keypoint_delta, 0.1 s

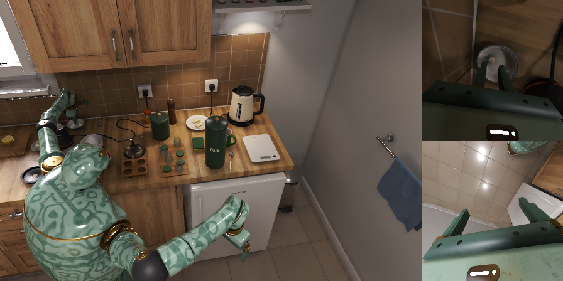R 88 959 528, 0 100 0, -73 0 68, 110. L -801 1157 1463, -11 97 23, 17 25 -95, 25. Base. Camera 1215, 2 67 74, 100 -2 0

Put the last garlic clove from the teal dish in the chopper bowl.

R500500501 L497529509498498505500500497 B500500500
